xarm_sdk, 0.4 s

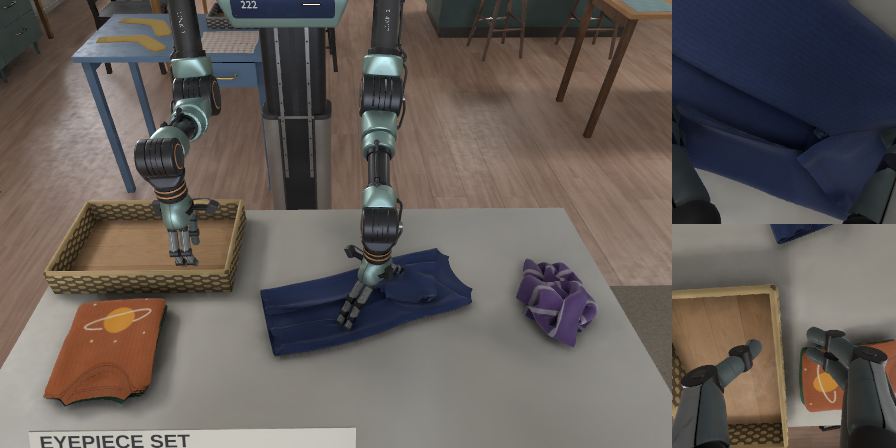R 499 -194 152, 0 5 -100, 100 0 0, 47, tips 0 -33 146, 12 32 147, -12 32 146. L 517 202 0, 0 0 -100, -73 68 0, 126, tips 0 102 125, 12 -102 129, -12 -103 128. Base. Camera 1240 109 872, -75 1 -66, 1 100 0
right.set_servo_cartesian([499.5, -194.1, 151.9, 180.0, -3.0, 90.1])
right.set_gripper_position(318)
right.move_thumb(0.0, -32.6, 145.7)
right.move_index(11.5, 31.6, 146.7)
right.move_middle(-11.5, 31.7, 146.4)
left.set_servo_cartesian([516.9, 201.7, 0.4, -179.9, 0.0, -133.0])
left.set_gripper_position(850)
left.move_thumb(0.0, 101.8, 125.5)
left.move_index(11.5, -102.0, 128.7)
left.move_middle(-11.5, -103.3, 128.0)
base.move(0.0, 0.0, 0.0)

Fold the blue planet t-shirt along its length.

right.set_servo_cartesian([499.7, -194.2, 151.8, 180.0, -2.9, 90.1])
right.set_gripper_position(320)
right.move_thumb(0.0, -32.7, 145.7)
right.move_index(11.5, 31.7, 146.7)
right.move_middle(-11.5, 31.3, 146.4)
left.set_servo_cartesian([513.4, 202.0, -1.5, -179.9, 0.0, -125.3])
left.move_thumb(0.0, 101.1, 126.0)
left.move_index(11.5, -104.1, 127.3)
left.move_middle(-11.5, -102.8, 128.6)
